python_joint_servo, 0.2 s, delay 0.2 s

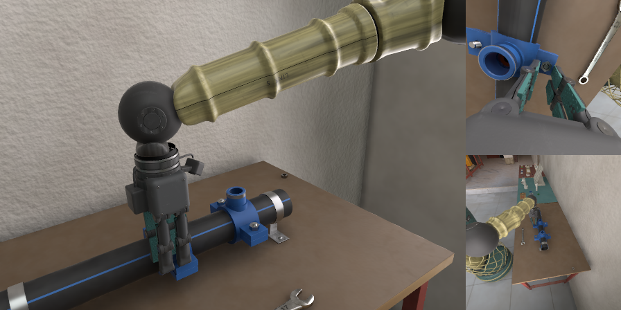R joints 104 23 70 100 101 74 160, 720 37 98, -1 0 -100, -100 -5 1, 24. Torso joints 600. Camera 250 182 453, 80 -46 -37, -51 -86 -4
arm.servo_j([1.811, 0.406, 1.228, 1.741, 1.760, 1.300, 2.789])
arm.gripper.move(0.024)
torso.move(0.600)

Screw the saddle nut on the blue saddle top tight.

arm.servo_j([1.794, 0.422, 1.257, 1.761, 1.739, 1.325, 2.390])
